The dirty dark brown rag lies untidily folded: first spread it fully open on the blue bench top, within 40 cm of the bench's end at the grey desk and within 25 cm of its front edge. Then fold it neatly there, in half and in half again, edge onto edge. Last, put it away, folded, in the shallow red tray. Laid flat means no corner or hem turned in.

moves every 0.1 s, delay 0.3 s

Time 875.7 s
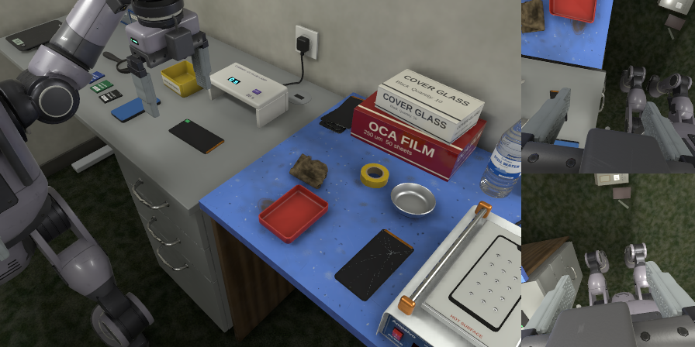C544 R415590304499600500429499429094e347548287 L463593389500600500429500429094e438557453

hold
R500497500 L500497500
R500491500e500491500 L500491500e500491500
R500482500e500482500 L500482500e500482500
R500476500e500477501 L500476500e500477500
R500475500e500478501 L500475500e499477499
R500477500e500479501 L500477500e499478499
R500480500e500480500 L500480500e500480500
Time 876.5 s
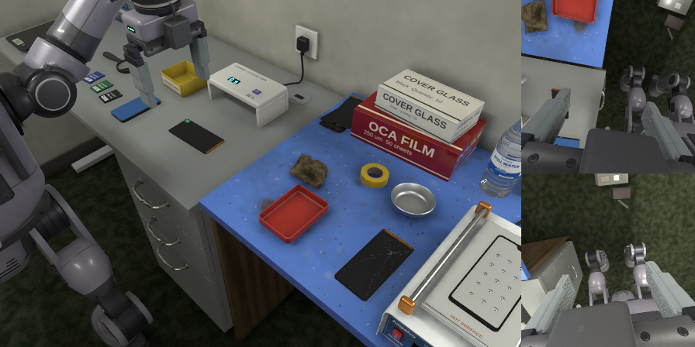C544 R415586304499600500429499429094e347544287 L463588389500600500429500429094e438553453

R500482500e500480499 L500482500e501481501
R500488500e500482497 L500488500e502484502
hold
hold
hold
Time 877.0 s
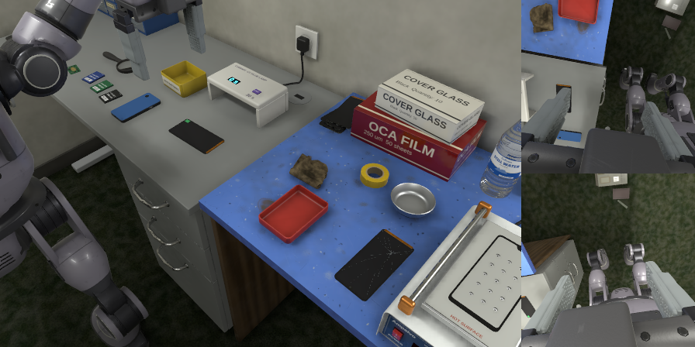C544 R415573304499600500429499429094e347533287 L463576389500600500429500429094e438542453

hold
hold
hold
L502500501500499500500
L505502503499496500500
L508504506498492500500
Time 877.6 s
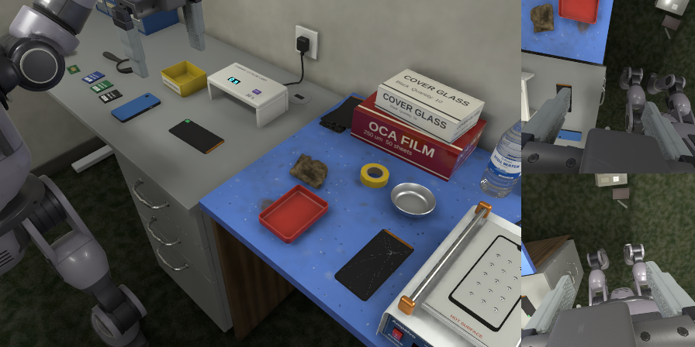C544 R415573304499600500429499429094e347531287 L463575389500600500429500429094e438540453

L512506509497489500500
L515508512496486500500e498510510
L518512514496483500500e497512511
L520515516496481501500e499515512
L522519518496479502500e501519512
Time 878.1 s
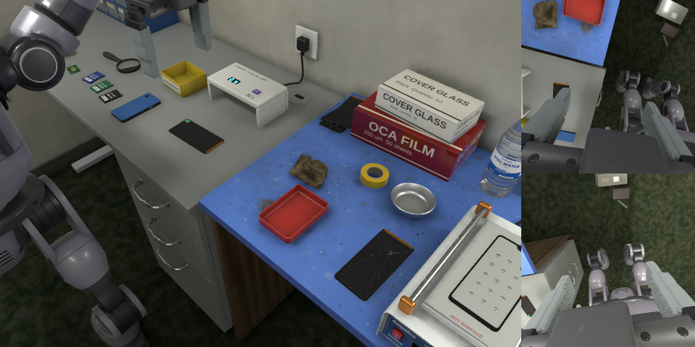C544 R415573304499600500429499429094e347531287 L467577391500600498437498422094e439543456

L523522518496477502500
L523527518496476503500
L522531517496476504500e504526511
L522535514497476504500e506528509
L521538511498476504500e507528506
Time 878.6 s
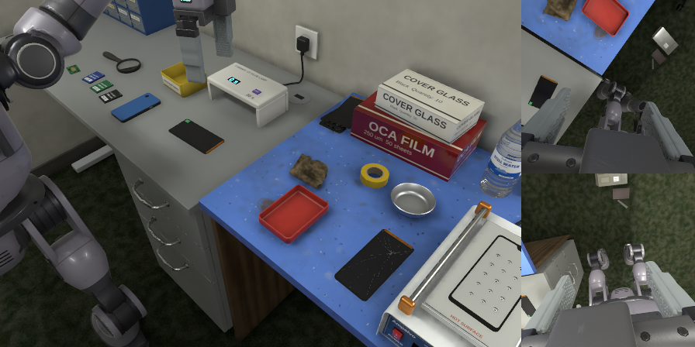C544 R415573304499600500429499429094e347531287 L477585399499600491466491407094e439552462

L519541508499477505500e508529504
L517543505499479505500e510526500
L515544500501480505500e510524498
L513543497502481505500e513526495
L512541493503483504500e514524492
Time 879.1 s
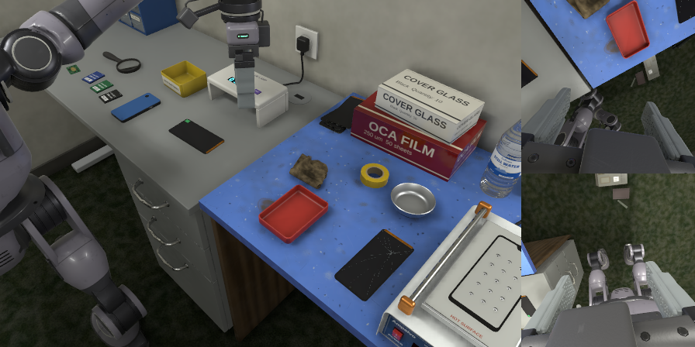C544 R415573304499600500429500429094e347531287 L490605406497599484515484402094e442567466

L511539490504485503500e514520491
L508537490505486502500e514516489
L508532488505488501500
L507529489505490500500
L506526489505491499500e511511489
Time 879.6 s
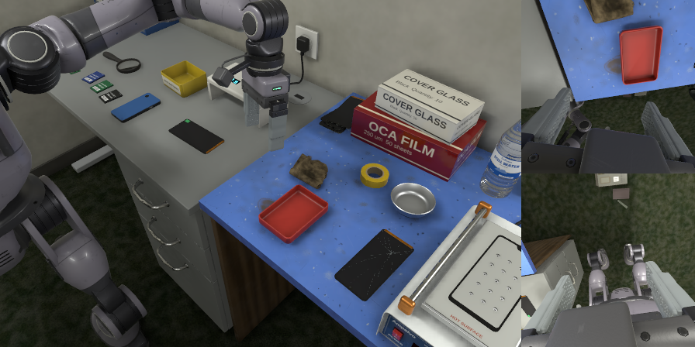C544 R415573304499600500429499429094e347531287 L496626404494599486545490411094e449579462

Re500499499 L506521489504492498500e510505489
L506517490504494498500e509503490
L506513491504495498500e509502491
L504512494504496498500
L503507496503497498500
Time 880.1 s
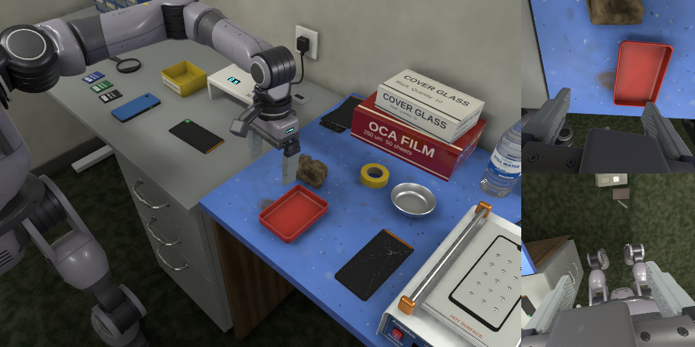C544 R415573304499600500429499429094e347530287 L500643398496600494563498423094e455585456

L501505497
L501502498500499500500
L500501500
hold
hold
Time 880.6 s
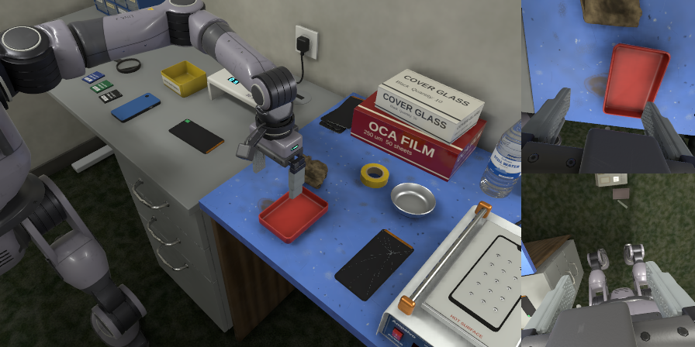C544 R415573304499600500429499429094e347531286 L502649394500600500568500427094e458587451

hold
L502517501500500500470
L504534503500500500460
L503537503501500500460
L502529501500500500460
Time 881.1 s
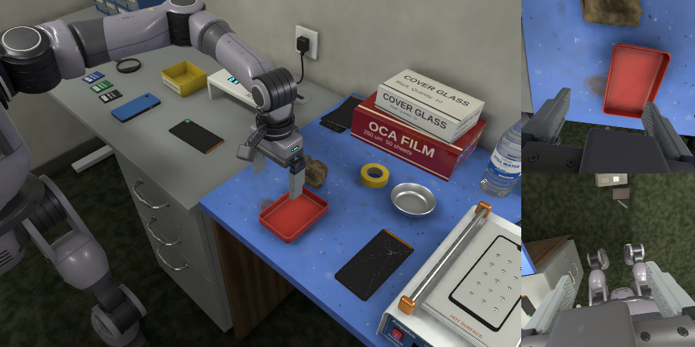C544 R415573304499600500429499429094e347531286 L502649394500600500569500427094e458587451

L501523500
L500519500500500500469e502502497
L500511500e502500497
Le501498499
L499502500500500500466
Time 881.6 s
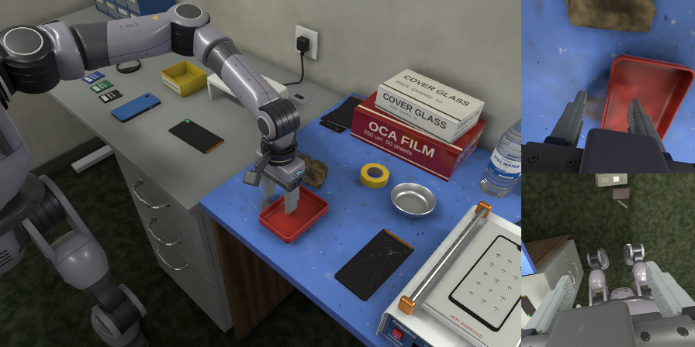C544 R415573304499600500429499429094e347531286 L503666395500600500569500427041e459590449

hold
hold
hold
hold
hold
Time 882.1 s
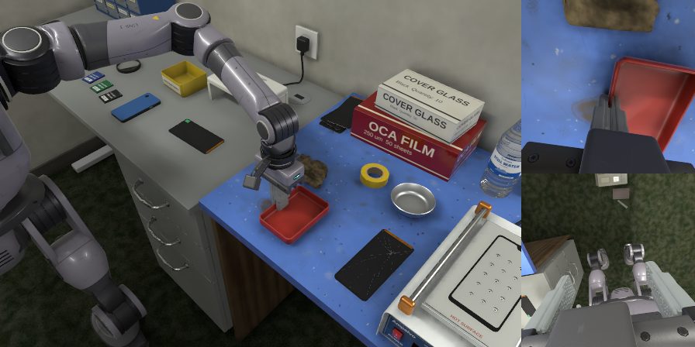C544 R415573304499600500429499429094e347531287 L503667395500600500569500428002e460590448

L504500496
L510498491
L513498488
L512498487
L512500487
L512501489500500500524
L507501494
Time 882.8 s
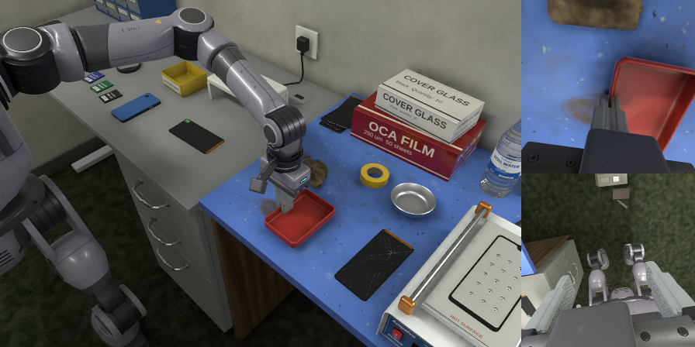C544 R415573304499600500429499429094e347531287 L507667392500600500569500427002e462591444

L502500498
hold
hold
L500501500
hold
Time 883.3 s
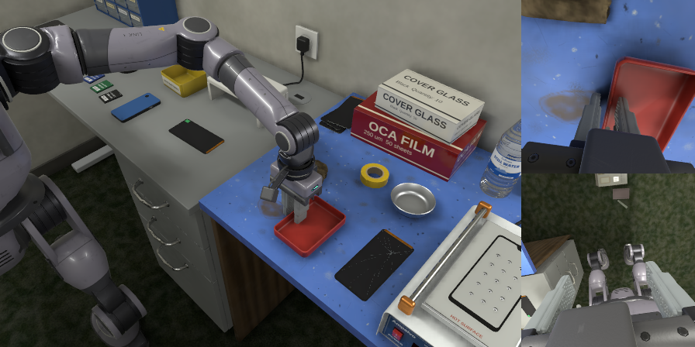C544 R415573304499600500429499429094e347531287 L511667387499600500569500427022e464593439

hold
L500485500
L500470501500501500504
L501468503500508499500
L502476505500515500508
L505482510500518500500
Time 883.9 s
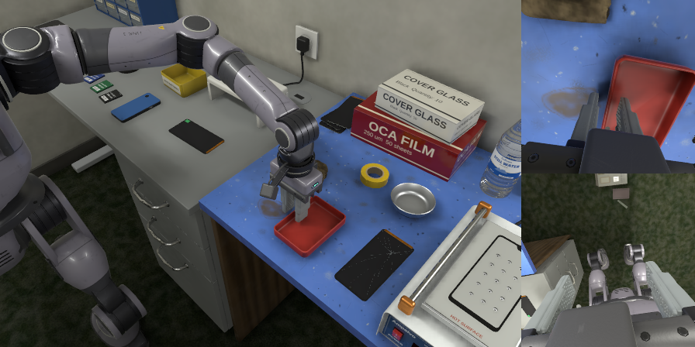C544 R415573304499600500429499429094e347531287 L511665387500600500569500427026e464593439

L506486515500519500503
L507490518500519500500
L508493519500518500504
L508496520500518500500
L508498521501519500504
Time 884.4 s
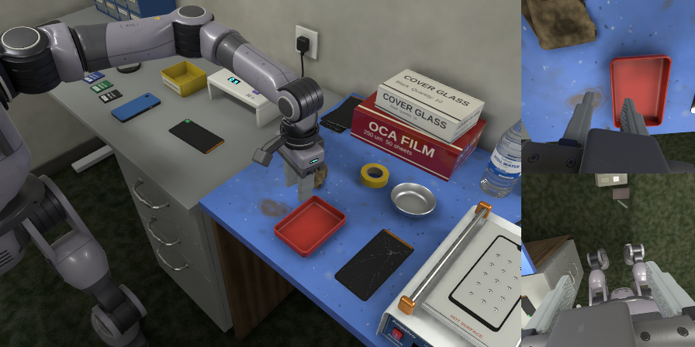C544 R415573304499600500429499429094e347531287 L513652392500600500545500411037e463589443

L508500521501519500500
L509500520500519500504
L509501520500519500500
L508502520500518499504
L508503521500518499500
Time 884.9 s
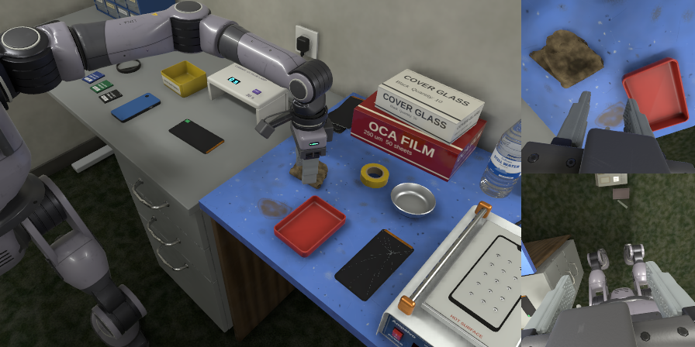C544 R415573304499600500429499429094e347531287 L518650403500600500512500401050e461588446

L508503521500519500503
L508503520500519500500
L509503520500519500504
L509504520500519500500
L508504518500517500500
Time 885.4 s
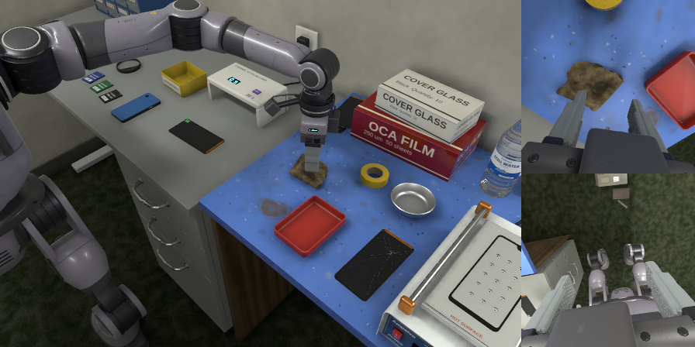C544 R415573304499600500429499429094e347531287 L523651414500600500477500403056e460588448

L504502511501511499500
L501501504
L500500500500501500500
hold
hold
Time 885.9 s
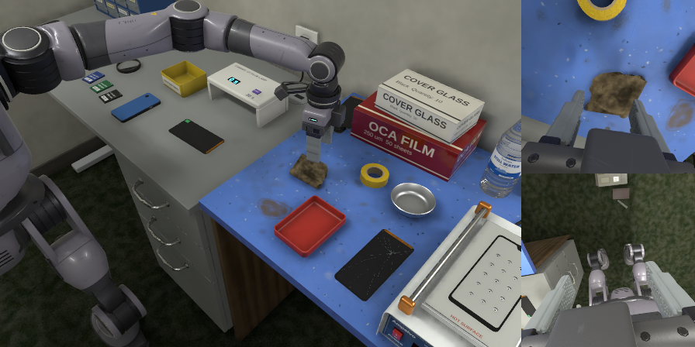C544 R415573304499600500429499429094e347531287 L527653422500600500452500412060e460588448

L500514499499499500484
L500527498499499500468
L500529498499500501500
L500523499499500501500
L500520500e502503495
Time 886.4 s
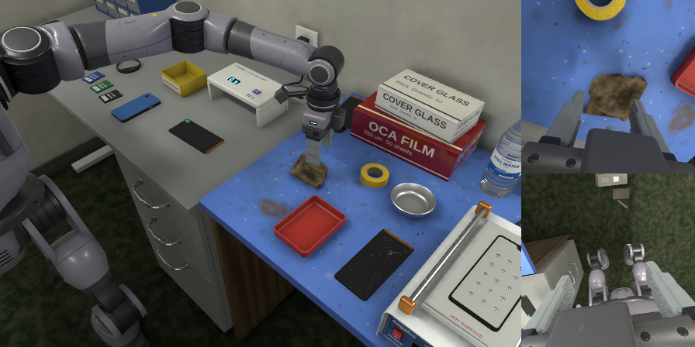C544 R415573304499600500429499429094e347531287 L527655422500600499452499412060e460589448

L500518500
L501510500
L500507500500500500500
hold
hold
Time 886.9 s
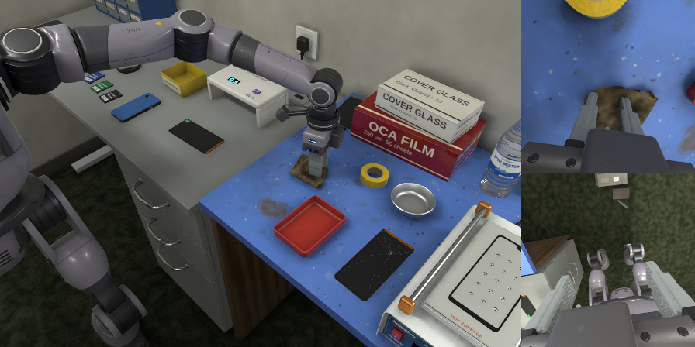C544 R415573304499600500429500429094e347531287 L527667422499600498452498412028e462592445

L493506491501503500500
L485506482501507500500
L481505477501508500500
L481505478501508500500
L481504478500509501500
